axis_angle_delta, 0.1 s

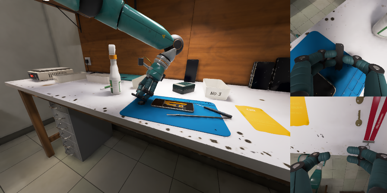R 488 -232 838, 1 -2 -100, 25 -97 3, 35, tips 0 -27 129, 12 26 130, -12 26 130. L 487 302 772, -45 37 -81, 66 75 -2, 12, tips 0 17 129, 12 -12 131, -12 -13 131. Base. Head 34 21. Camera 170 52 926, 77 53 -35, 56 -83 0

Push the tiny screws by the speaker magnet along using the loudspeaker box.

right gripper: 3.5; thumb: 0.0 0.0 0.0; index: 0.0 0.1 0.0; middle: 0.0 0.1 0.0
left position: -0.1 -0.4 0.0; rotation: 0.00 0.00 1.00 8.0; gripper: 1.0; thumb: 0.0 -0.1 0.0; index: 0.0 0.0 -0.1; middle: 0.0 0.1 -0.1
base: 0.0 0.0 0.0
